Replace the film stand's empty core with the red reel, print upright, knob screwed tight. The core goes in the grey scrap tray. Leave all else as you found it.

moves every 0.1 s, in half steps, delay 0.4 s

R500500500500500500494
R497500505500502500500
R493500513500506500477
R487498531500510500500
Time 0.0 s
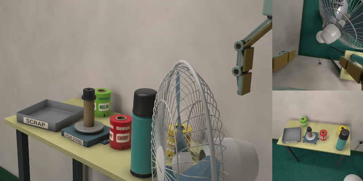C519 R575570437500600500425500566176e526382407

R478496549500516500468
R469494566500522500500
R461494578500528500460
R459494585500530500500
R455496588501530502464
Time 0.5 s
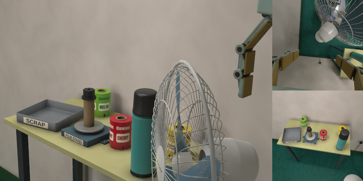C519 R572569443500600500430500572144e523382411

R454498586503530500500
R453498585503530500465
R451498586504530502500
R450500587504532502500
R448500589503532500500
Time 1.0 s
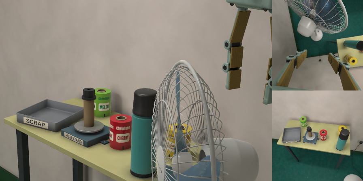C519 R562568464501600499451501587088e516383422

R444500590501532502500
R444504590504532502500
R443506588504534502500
R440506588504534502500
R440506588504534502500
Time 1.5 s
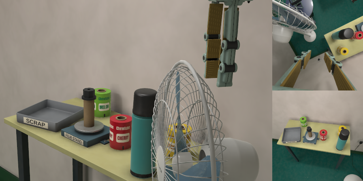C519 R549567488501600498479502598060e506385436

R440508585503532500500
R437510585503532500500
R434512587504534502500
R435512584504534502500
R435512581504532502500
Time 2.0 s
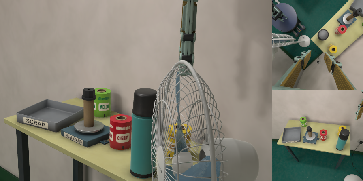C519 R533569512501600499511501599060e496390450

R432514581504532502500
R434516580503532500500
R432516578503532500500
R438516569504530502500
R449514557504524502500
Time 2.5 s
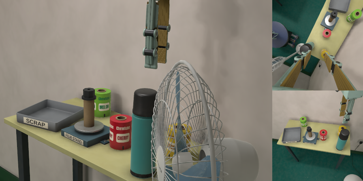C519 R515572534501600499542501591060e485398463

R463510540504518502500
R475508526503512500500
R489504512
hold
hold
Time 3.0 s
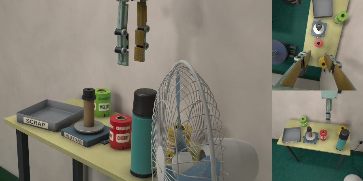C519 R499576553500600498564501576060e475406475

hold
R498500501501500502500
R493504504501502502500
R486510509500506500500
R470520517500510500500
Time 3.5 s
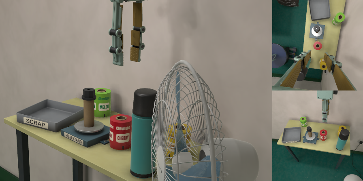C519 R497577556501600499567500574060e472408477

R456528525500514500500
R443538534500518500500
R433544542500522500500
R426550545502524499500
R427546544503524500500
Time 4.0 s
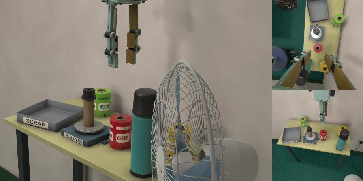C519 R492580558500600500571500570060e471410479

R437540536503522500500
R452532529503516500500
R467522519503510500500
R480512511503506500500
R491506505503504503500
